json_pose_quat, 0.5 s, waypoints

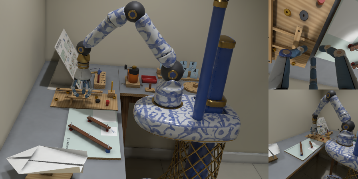R 492 -116 87, -2 0 -100, 15 99 0, 38, tips 0 -27 147, 23 13 147, -23 14 146. Base. Camera 420 1538 862, -11 -91 -40, -99 7 10
{"arm": {"position": [0.492, -0.116, 0.087], "rotation": [0.008, -0.076, -0.997, -0.001], "gripper": 0.038, "thumb": [0.000, -0.027, 0.147], "index": [0.023, 0.013, 0.147], "middle": [-0.023, 0.014, 0.146]}, "base": [0.000, 0.000, 0.000]}

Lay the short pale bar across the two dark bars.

{"arm": {"position": [0.517, -0.173, 0.081], "rotation": [-0.001, -0.007, -1.000, 0.000], "thumb": [0.000, -0.028, 0.147]}}
